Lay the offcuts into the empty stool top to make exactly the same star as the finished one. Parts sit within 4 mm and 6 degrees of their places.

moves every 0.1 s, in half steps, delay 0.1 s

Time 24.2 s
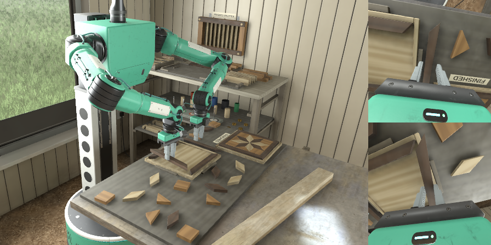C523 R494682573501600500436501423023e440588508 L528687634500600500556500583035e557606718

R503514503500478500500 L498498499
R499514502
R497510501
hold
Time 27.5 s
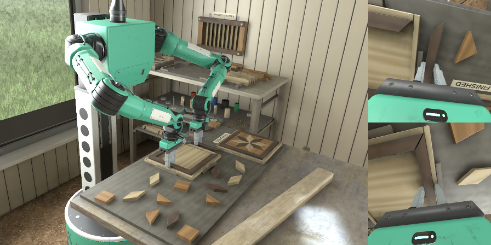C523 R495690573501600500444501417030e442592509 L528693634501600500556500583022e556609717

hold
R498484499 L498476499
R497468497500500500521 L497452497
R495462477500502500500e485468487 L492444485
R492466453500504500500 L487450470
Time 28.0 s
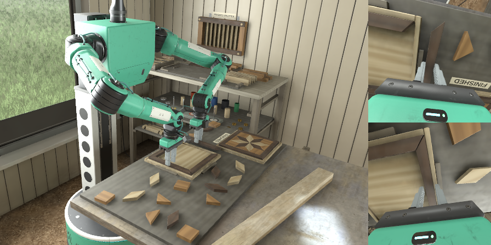C523 R495687573501600500444501417031e441591509 L528689633501600500556500583022e556607717

R489476427500506500500 L478470453e509494442
R487488407500506500500 L473488441
R487496399500508500500 L477504448
R487498399500510500500 L482514465
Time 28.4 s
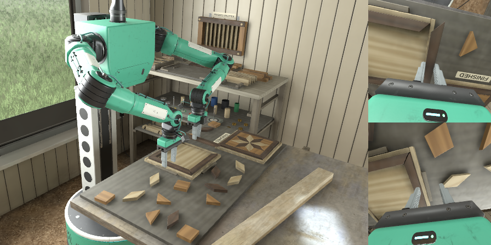C523 R493682555501600500440501420051e427584502 L523682622501600500556500583022e558607705

R487498401500512500500 L491518484
R487498399498514499500 L497516497
R487498401498512499500e453492489 L499510502
R487498401498512499500e461492491
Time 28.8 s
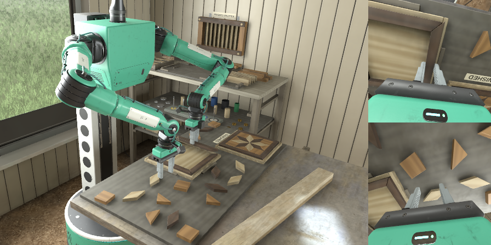C523 R490682533501600500433501425051e415582498 L522686619501600500556500583022e557609702

R487502407500510500500e466494493
R488508416500508500500
R493516439498506499500
R494524460
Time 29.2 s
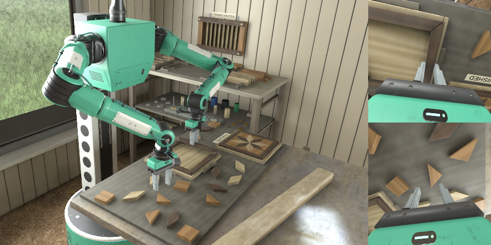C523 R488684514501600500428501430051e408582497 L522686619501600500556500583022e557609702

R497516482
hold
hold
R499498504500502500500
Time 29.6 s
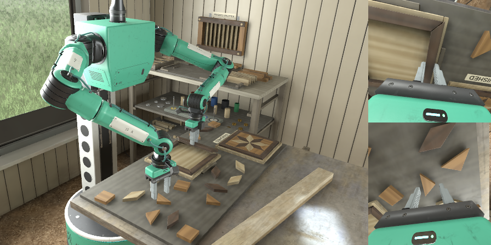C523 R488687510501600500428501431051e408583497 L522686619501600500556500583022e557609702

hold
R499498502
L499502502
L499506502501500498500
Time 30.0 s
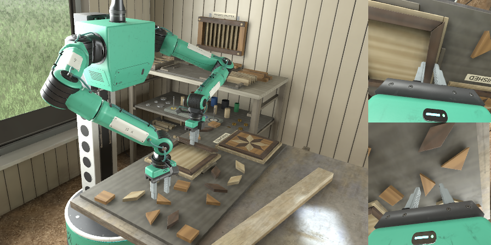C523 R488687510501600500427501431051e408583497 L522686619501600500556500583022e557610702

L497508501
L497510501
L499512502
R499500502 L500512500
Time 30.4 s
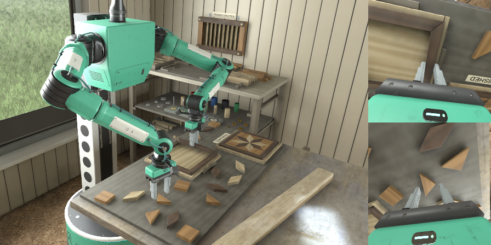C523 R488687510501600500427501431051e408583497 L522688619502600500556499583022e557611701

R501512503 L498510499
R501524503 L497508501
R499524502 L499506502
R499518502 L501502504
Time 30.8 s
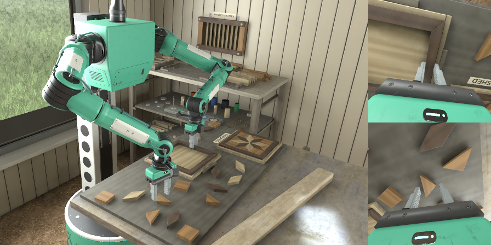C523 R488690510501600500427501431051e410585497 L522691619502600500556499583022e556612701

hold
R499500502
hold
R499498502497500501483 L499498502500500500510
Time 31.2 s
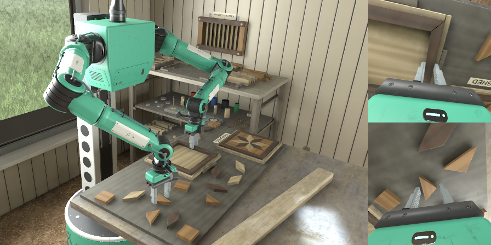C523 R488692510501600500427501431051e410586497 L522691619502600500556499583022e556612702

L499498502500500500507
R499498502500500500500
hold
hold
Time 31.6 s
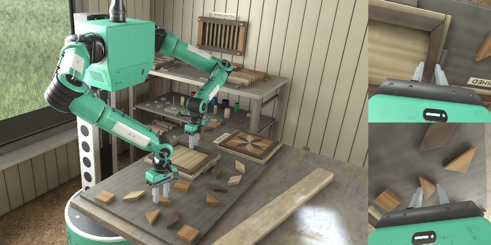C523 R488692510501600499427500431037e410586498 L522691619501600500556499583029e556612702

R499498502500500500494
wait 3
L499500502
R499498504 L501500503
hold
hold
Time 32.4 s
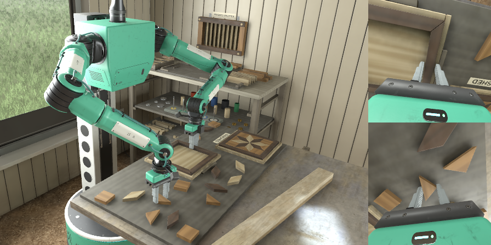C523 R488692510501600499427500431037e411586498 L522691619501600500556499583029e556612702

hold
R499474502 L499482502
R501452504500502500500e495472496 L500468506500500500537
R506444515500514500500 L509462524
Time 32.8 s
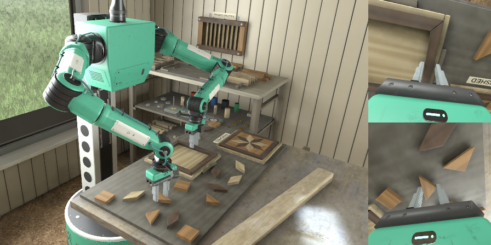C523 R488687511501600499427500432037e409583497 L522688620501600500556499583029e557611702

R513450530500526500500 L518466548e509468549
R525464552500532500500 L528478573e504468577
R535478573500534500500 L537490592500502500500e497468598
R540490583499536502500 L539498599e489468608
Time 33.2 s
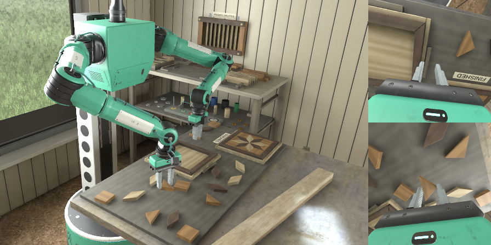C523 R493680521501600500414500449037e414580498 L528683634501600500556499583044e557604718

R541496585500536500500 L539498599e482466604
R541500585500536500500 L539498599500502500500
R540500583500538500500 L537498597
R541498585501538498500 L539500599502502501500
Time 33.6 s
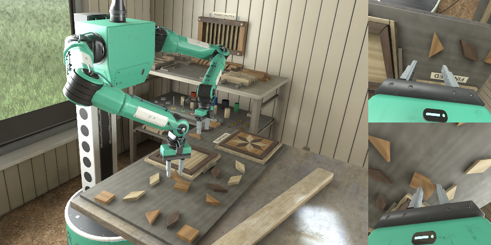C523 R502680539500600499403500475037e427583502 L536683655501600500557499582066e552597741

R539498585501538498500e566514528 L539500599
R538498582500538500500e566510530 L539498599500502500500
R540498583500538500500e566516535 L537498597500502500500
R540500583500538500500e565522539 L537498597500502500500
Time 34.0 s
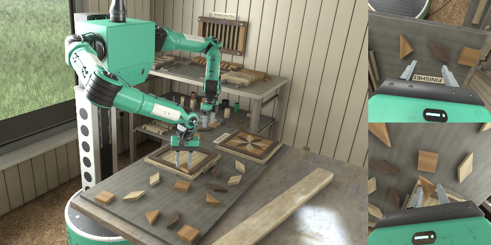C523 R511680557500600500400500503037e441586508 L545683676501600500558500581066e541589761

R541500581501538498500e566520543 L538498595
R539498580501538498500e563516544 L535502590
R535498577501536498500 L532506580
R532502570500536500500 L522516560502502501500
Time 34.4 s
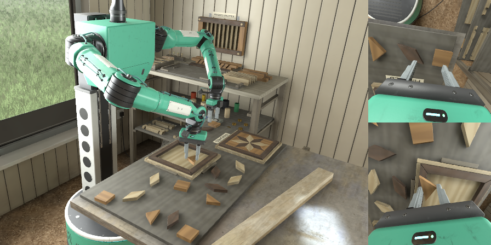C523 R520680575501600500405501530037e454589517 L552684696500600500559500581066e530582773

R529506558500534500500 L515524539
R522514543501534498500 L506518519
R512518527501532498500
R502518513501520498500
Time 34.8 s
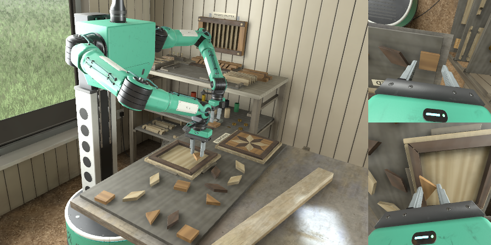C523 R525683585501600500415501553037e461594524 L555688701500600500560500580066e529582775

R499516504
R498510499
hold
hold
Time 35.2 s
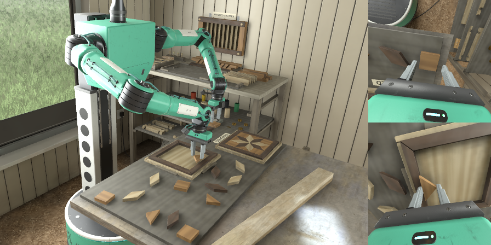C523 R525685585501600500417501556037e461596525 L555687701500600500560500580066e529582775

hold
hold
hold
R497496497 L497498497
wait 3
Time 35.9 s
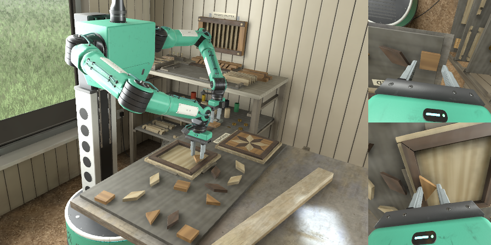C523 R525685585501600500417501556037e461596525 L555688701500600500560500580066e529582774

R497502501e503498503
R497506501501502503500e506500506
R498508499
R498510499500500500500 L496500499
R496510499 L496510501
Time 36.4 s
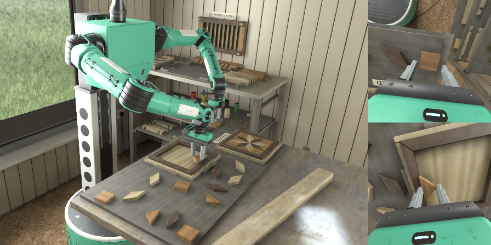C523 R525687585500600500418500557037e462596525 L555688701500600500560500580066e529582774

R496510499 L494524500
R501506498 L496524501
R503502499 L498518499
R501500498 L498508499
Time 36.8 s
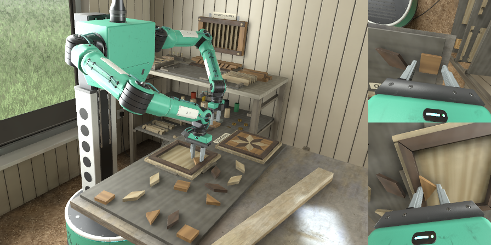C523 R525689585500600500417500556037e462597526 L554692701500600501560500580066e531583773

hold
hold
R498498499500500500510 L498498499501500498483
R498498499500500500507
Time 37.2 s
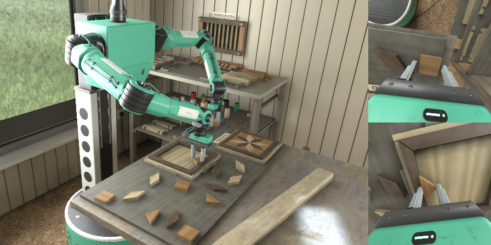C523 R525689585500600500417500556037e462598526 L554693701500600500560500580066e531584773

L498498499500500500500
R498498499
hold
L498498499500500500494
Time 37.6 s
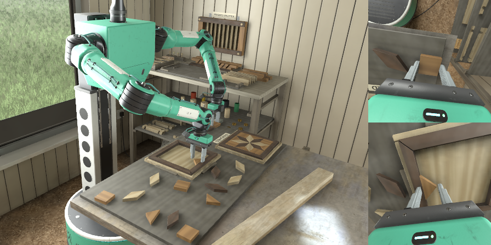C523 R525689584500600500417500556044e462598526 L554693701500600501559499580053e531584773

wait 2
R498488499 L498474499
R495478496500500500506 L495452496
R485470476 L487442483
R475468449500498500500 L477448467
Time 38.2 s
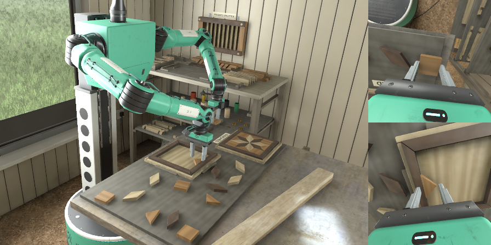C523 R524685583500600500417500556050e460595524 L553685700500600500559500580053e529581775

R463476422500496500500e451474452 L463464439
R454488405500496500500e434476444 L449480418
R451498399500496500500e427484446 L446492410
R449500399500494500500e426486450 L444496410498498499500e554532432
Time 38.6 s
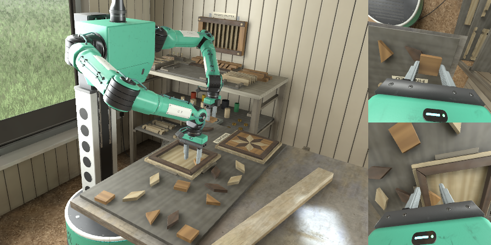C523 R516682564500600500416500554050e447590512 L545680684500600501559499580053e536586767

R450498397500492500500e424484456 L442498409e558534422
R451498399500492500500e427486461 L443498411500498500500e555536417
R450498397500490500500e423484464 L441500411
R449498401500490500500 L443500411500498500500
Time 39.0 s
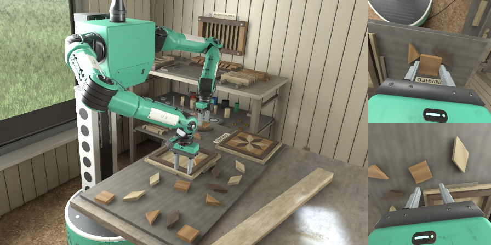C523 R506682542500600500412500548050e430587503 L533680665501600500558499581053e548593750

R449498399498490499500 L442498409
R451500399498490499500 L443498411
R452498398500492500500e436490483 L444498410498498499500e527540387
R451498399500492500500e441488487 L446498410e521536385
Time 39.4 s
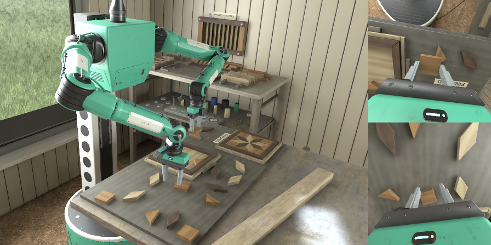C523 R495682520501600500409501542050e414585498 L521681645501600500557499582053e555603727

R451498399500492500500e444492490 L446498410e513536384
R451498401497494501500e449496494 L446498415e506534388
R455500407498496499500e458498494 L450500422e498530398
R458504417500496500500e467502497 L455506432500498500500e492528411
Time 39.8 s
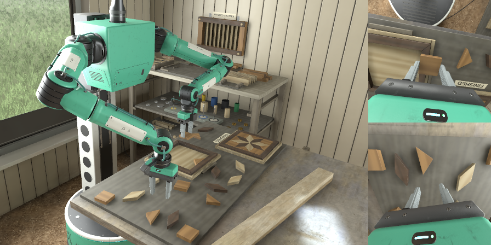C523 R485682498501600499407501537050e403583496 L510681626501600500557499582053e557610704

R467516434500496500500e479506499 L466514449
R478524457 L479518468
R489518482 L490520486497500501500
R497504497 L497516497
